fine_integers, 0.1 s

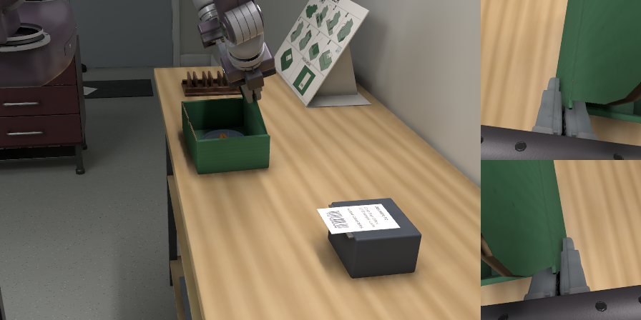R 504 -84 169, 24 57 -79, 95 1 30, 7. L 501 110 164, 27 -55 -79, -95 -2 -30, 7. Base. Camera 245 -1215 571, 19 88 -43, 98 -19 3
50391,-8433,16875,-18578,-20738,-9048,746,50098,10973,16419,19159,-20561,9108,707,0,0,0

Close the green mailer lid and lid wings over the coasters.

48263,-8305,15689,-18356,-22038,-11953,0,47819,10598,15285,18886,-21931,11949,27,9,-5,-2
